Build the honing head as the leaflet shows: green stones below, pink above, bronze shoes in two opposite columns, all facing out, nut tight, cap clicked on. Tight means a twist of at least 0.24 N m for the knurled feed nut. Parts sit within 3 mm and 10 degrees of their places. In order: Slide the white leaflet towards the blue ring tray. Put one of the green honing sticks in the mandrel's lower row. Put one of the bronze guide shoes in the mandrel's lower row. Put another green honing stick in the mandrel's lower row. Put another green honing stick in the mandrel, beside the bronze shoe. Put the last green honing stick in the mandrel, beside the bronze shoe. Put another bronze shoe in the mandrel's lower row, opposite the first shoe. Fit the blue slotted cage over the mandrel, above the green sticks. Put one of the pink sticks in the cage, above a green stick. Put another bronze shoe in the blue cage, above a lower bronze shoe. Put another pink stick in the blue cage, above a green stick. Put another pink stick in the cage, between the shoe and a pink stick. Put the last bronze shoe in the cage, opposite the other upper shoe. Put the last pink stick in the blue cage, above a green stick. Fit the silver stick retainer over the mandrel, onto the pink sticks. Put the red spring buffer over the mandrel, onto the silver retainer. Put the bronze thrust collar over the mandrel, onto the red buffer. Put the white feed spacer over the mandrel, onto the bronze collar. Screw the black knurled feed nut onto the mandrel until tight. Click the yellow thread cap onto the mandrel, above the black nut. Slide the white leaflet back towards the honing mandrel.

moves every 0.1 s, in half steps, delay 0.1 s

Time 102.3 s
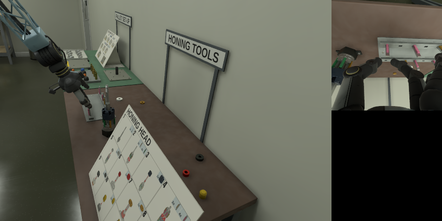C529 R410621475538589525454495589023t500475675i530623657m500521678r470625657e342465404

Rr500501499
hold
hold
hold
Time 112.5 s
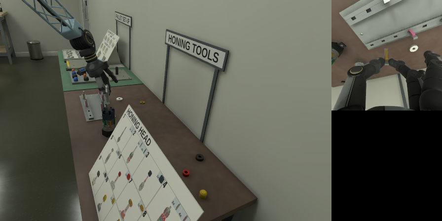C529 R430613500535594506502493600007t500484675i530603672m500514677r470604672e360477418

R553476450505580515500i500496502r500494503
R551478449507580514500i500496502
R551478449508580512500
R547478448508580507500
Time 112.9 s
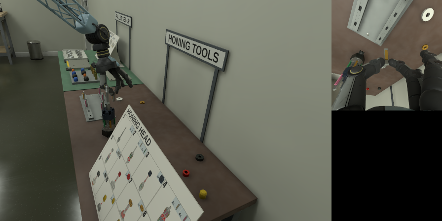C529 R441608489523597492559493580007t500484675i530597676m500514677r470596676e365479418

R545478447509580506500
R543478446507580505500
R542480446507580503500
R536482450506580502500
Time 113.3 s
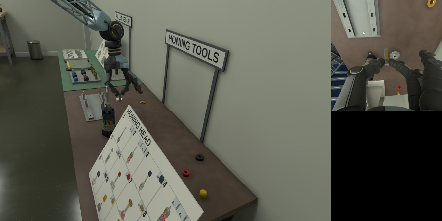C529 R451603477511599488595493531007t500484675i530595677m500514677r470595676e369479417

R532480448502580501500
R529482449500580500500
R522484451500578500500
R517484453497578501500
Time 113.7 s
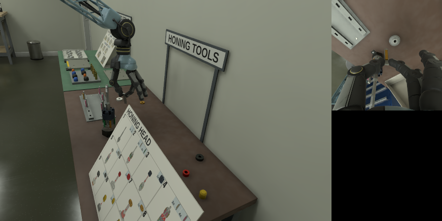C529 R458599467502599486595494470007t500484675i530595677m500514677r470595676e371480417

R514486456497580503500
R508488460496580505500
R501488461495580507500
R495490464494580509500
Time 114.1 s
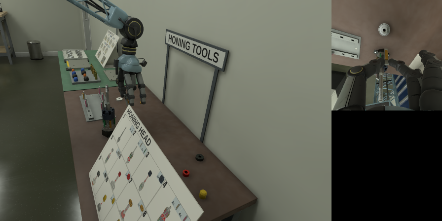C529 R460596457491599486561494421007t500484675i530595677m500514677r470595676e373481417

R493492465495580511500
R488492465499578513500
R485492468501578513500
R480492470502578516500
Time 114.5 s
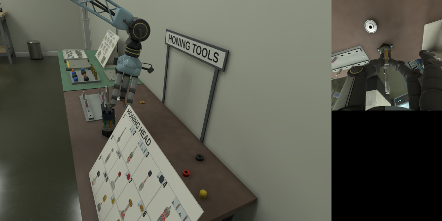C529 R459594450477597494505495400007t500484675i530595677m500514677r470595676e375481417

R477496471505578515500
R473498472505578513500
R470498473507578514500
R470504479510568513500
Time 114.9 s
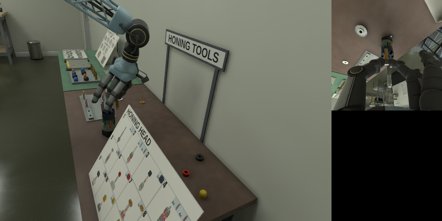C529 R453593444468594513448495415007t500484675i530595677m500514677r470595676e374477412

R474508485510556508500
R479510494507538505500
R486510498503520503500
R496506500502508501500
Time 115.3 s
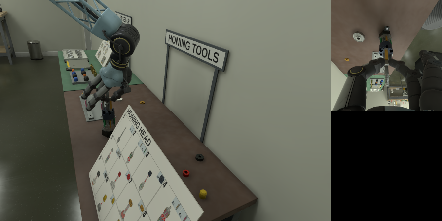C529 R448594441472590532417494444007t500484675i530595677m500514677r470595676e370471405

R498502499500502500500
hold
hold
hold
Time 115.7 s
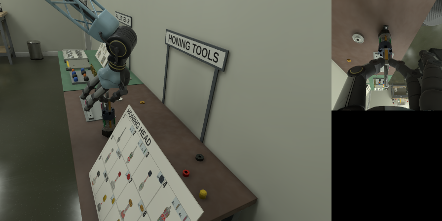C529 R447595441473590534415494447007t500484675i530595677m500514677r470595676e369471405

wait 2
R501500503
R500500506498500499500
R496506509
R494512509
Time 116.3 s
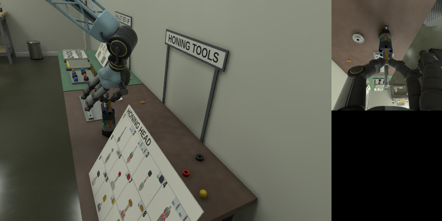C529 R447595442473590533415494447007t500484675i530595677m500514677r470595676e369471405

R497514503
R500512500
R501506498
hold
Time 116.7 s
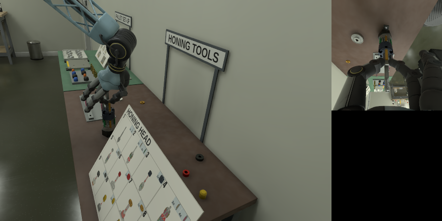C529 R446598443473590533415494447007t500484675i530595677m500514677r470595676e370472406

hold
hold
hold
R500508500
R500514500t500508497m500489496
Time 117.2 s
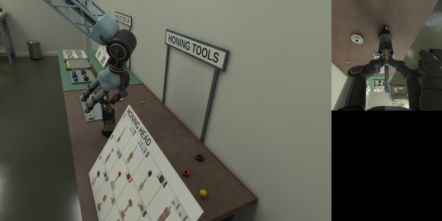C529 R446598443473590533415494447007t500484675i530595677m500514677r470595676e370472406

R500516500t500503499m500496499
R500514500t500499500m500501500
hold
Rt500499500
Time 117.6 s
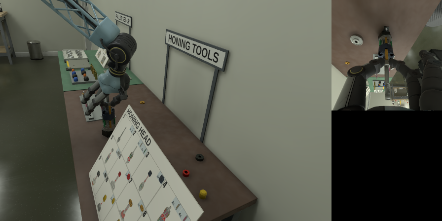C529 R447601443473590533415494447008t500483675i530595677m500515678r470595676e371473408

Rt500499500m500500499
Rt500497500m500503500
Rt500494500i500510495m500506500r500510495
Rt500494500i500517491r500517491
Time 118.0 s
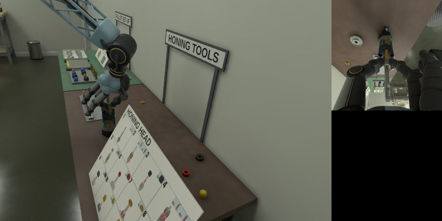C529 R447602443473590533415494447012t500481675i530595677m500516677r470595676e371474408

Rt500496500i500523486r500517490
Ri500519487r500515490
R501498498r500512491
R501488498500498500500i500507494r500511491e495498502
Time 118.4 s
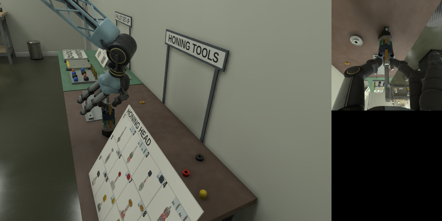C529 R447602443473590533415494447022t500476676i530617664m500521677r470613666e371474408

R503476497500496500500i500504496m500500501
R509468499497482497500i500503497r500504496
R514466502495466496500
R517474511491448494500
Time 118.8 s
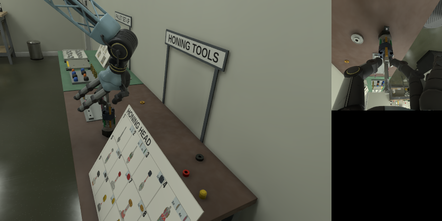C529 R448597442472591531419494442023t500476676i530623658m500522678r470623658e370473407

R520482519489432489500
R517488526488422487500
R512492529491420485500
R507494531495420485500
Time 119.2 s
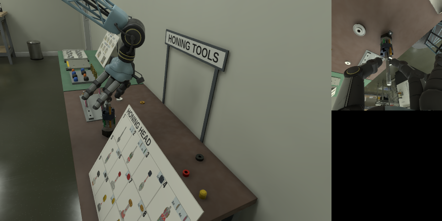C529 R451593445469595510454494411022t500476676i530624657m500522678r470624657e372476412

R502494531497420486500
R497494533499420487500
R493496534501420487500
R487496531503420488500
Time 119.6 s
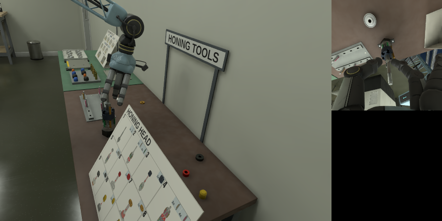C529 R452592450478597493506494400022t500476676i530624657m500522678r470624657e370477415

R482498534504420491500
R475498535503420493500
R471500534502420494500
R467500534503420497500
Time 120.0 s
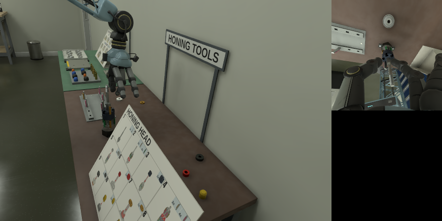C529 R449591458494599485568494427022t500476676i530624657m500522678r470624657e365474412

R462504536503420499500
R459508537500418500500
R454510538498418499500
R453514537496420498500
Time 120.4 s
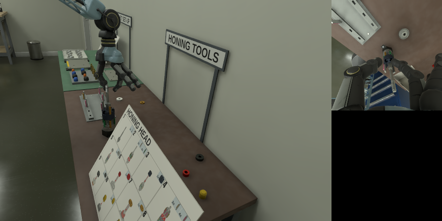C529 R441592466504599486598493480022t500476676i530624657m500522678r470624657e361471409

R451518536494420500500
R449522540492420499500
R447526541491420496500
R444528542491422494500
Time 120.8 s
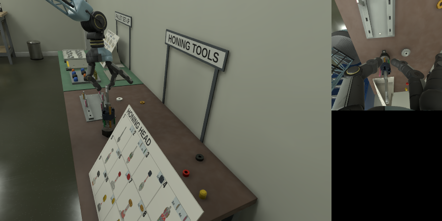C529 R431596474513598487591493541022t500476676i530624657m500522678r470624657e358469407

R443532539492422493500
R445536540492420488500
R442540541493420486500
R440542540495420485500
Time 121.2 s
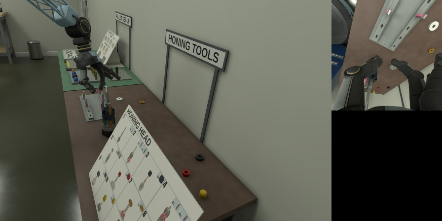C529 R420602482523597491557494582022t500476676i530624657m500522678r470624657e353469408

R443544539497422486500
R444544536500426485500
R448546533502430484500
R454542529503440486500
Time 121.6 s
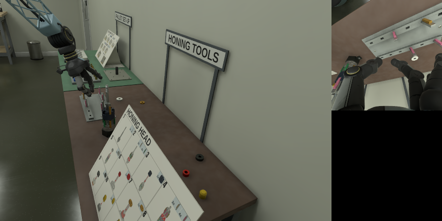C529 R407613492536593508492494600022t500476676i530624657m500522678r470624657e348469410

R465538522504452491500
R479532515505468493500
R488522508503482497500
R495510502501492498500
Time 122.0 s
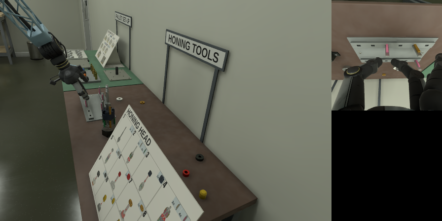C529 R399621498538589524456494590022t500476676i530624657m500522678r470624657e343471414

hold
hold
hold
hold
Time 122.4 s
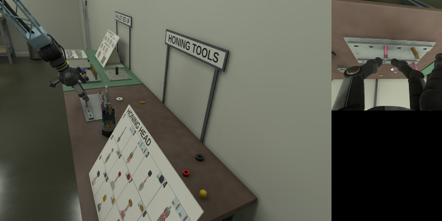C529 R398623498538589526453495588022t500476676i530624657m500522678r470624657e342471414

R501506498
R501514498502502501500t500501501m500498500
R501520498t500504501m500494500
R501518498t500504500
R501514498t500506500m500494500
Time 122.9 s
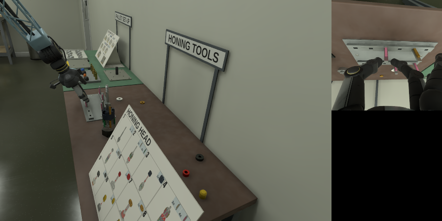C529 R399625498538589526454494588021t500476676i530624657m500521678r470624657e341472416

R500508500t500506500m500494500
Rt500505500m500494500
Rt500501499m500498499
Rt500504498i500499501m500492496r500498502
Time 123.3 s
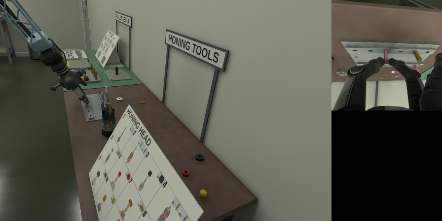C529 R399627498538589526453494588009t500482676i530624657m500514679r470624657e340474418

Rt500509496i500493506m500486493r500494505
R501498498t500512495m500482492r500493506
R501488498i500492506r500492506
R500476500i500492506r500492506
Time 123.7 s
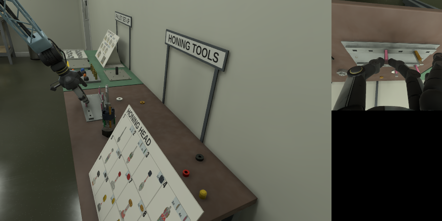C529 R399627498538589526453494588007t500483676i530619661m500513678r470620661e340474418

R500466500499500502500i500492506r500492506
R502462496499504502500i500492505r500492505
R513464490498518506500i500492505r500492505
R522468483495534511500i500492505r500492505
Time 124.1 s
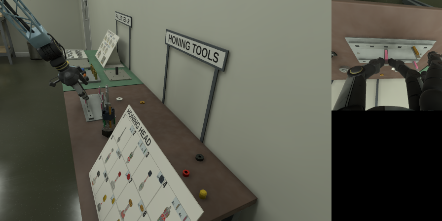C529 R399621497537589526455494589006t500483675i530610668m500513678r470611668e343470413

R538472475495554517500i500492505r500492505
R549472466497568523500i500492504r500492504
R554474462498576525500r500493504
R556476458501580524500i500496502r500494503
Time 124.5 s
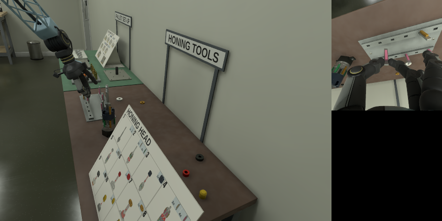C529 R406614492533594510491493599006t500483675i530601674m500513678r470601673e350469409

R557476456502582520500i500496501
R557472454505582515500
R558472454505584509500
R558470454503584503500
